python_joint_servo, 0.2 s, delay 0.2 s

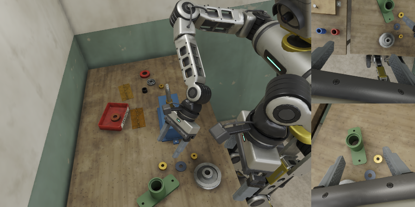R joints 112 5 -118 102 -119 53 90, 493 73 960, 61 24 -76, 39 -92 2, 75. L joints -12 119 40 109 -60 88 -160, 387 310 1168, 27 -7 -96, -26 -96 0, 110. Torso joints 391. Base. Camera 542 541 1648, -5 -70 -71, -97 21 -14
right.servo_j([1.955, 0.093, -2.059, 1.772, -2.078, 0.918, 1.567])
right.gripper.move(0.075)
left.servo_j([-0.210, 2.079, 0.699, 1.896, -1.040, 1.529, -2.787])
left.gripper.move(0.110)
torso.move(0.391)
base.move(0.000, 0.000, 0.000)

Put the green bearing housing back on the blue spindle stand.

right.servo_j([1.756, -0.188, -2.099, 1.351, -2.153, 0.962, 1.692])
left.servo_j([-0.210, 2.080, 0.700, 1.894, -1.038, 1.530, -2.788])
